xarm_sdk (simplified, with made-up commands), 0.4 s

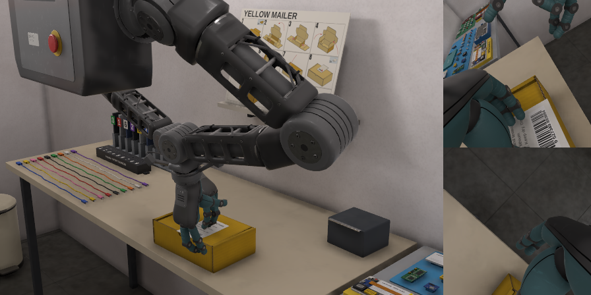R 199 -148 910, 73 12 -68, -67 -9 -74, 96, tips 15 -12 123, 24 106 124, 7 107 125, -10 40 66. L 269 -9 855, 0 0 -100, -17 98 0, 36, tips 15 -21 125, 24 -72 125, 7 -73 125, -10 -40 66. Base. Camera -525 -1048 1440, 62 73 -29, 76 -65 -1
right.set_servo_cartesian([198.9, -147.6, 909.5, -132.5, 0.6, -81.4])
right.set_gripper_position(850)
right.move_thumb(14.6, -12.3, 122.7)
right.move_index(24.1, 105.9, 124.1)
right.move_middle(6.7, 106.6, 125.2)
right.move_ring(-10.1, 40.0, 66.1)
left.set_servo_cartesian([268.9, -9.0, 855.0, 179.8, -0.1, -170.0])
left.set_gripper_position(318)
left.move_thumb(14.9, -21.4, 124.6)
left.move_index(23.6, -72.0, 125.1)
left.move_middle(6.6, -72.6, 125.3)
left.move_ring(-10.0, -40.2, 66.0)
base.move(0.0, 0.0, 0.0)

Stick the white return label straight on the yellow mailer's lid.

right.set_servo_cartesian([199.5, -147.6, 909.5, -132.5, 0.5, -81.4])
right.move_thumb(14.7, -12.5, 123.4)
right.move_index(24.1, 106.1, 124.7)
right.move_middle(6.7, 106.8, 125.1)
right.move_ring(-10.1, 40.0, 65.7)
left.set_servo_cartesian([268.4, -9.4, 842.4, 179.8, -0.1, -170.0])
left.set_gripper_position(320)
left.move_thumb(15.2, -21.9, 123.6)
left.move_index(23.7, -72.3, 125.0)
left.move_middle(6.6, -72.9, 125.8)
left.move_ring(-10.0, -40.6, 66.0)
base.move(-0.1, -0.1, 0.0)
